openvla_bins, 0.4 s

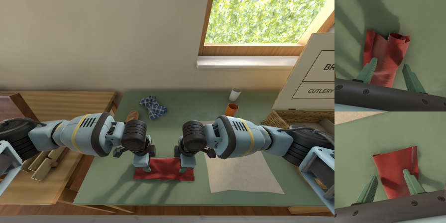R 63 221 492, -10 71 70, 0 70 -71, 60. L -81 218 490, 9 71 70, 0 -71 71, 60. Base. Head 0 45. Camera 531, 0 -71 -70

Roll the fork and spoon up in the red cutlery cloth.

128 132 132 126 129 129 139 128 134 134 128 128 128 139 128 128 128 128 128
